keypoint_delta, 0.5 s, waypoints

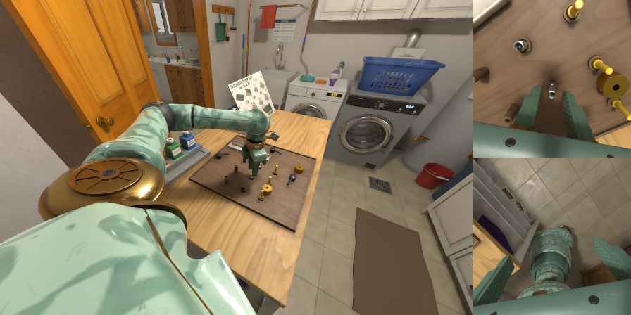R 355 230 23, 0 100 0, 57 0 -82, 110. L 64 436 455, -1 100 1, 27 1 -96, 31. Base. Head 55 39. Camera 490, 0 63 78, 100 0 0

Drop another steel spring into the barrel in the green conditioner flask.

R500500500 L499511500502501501502501501 B500500500
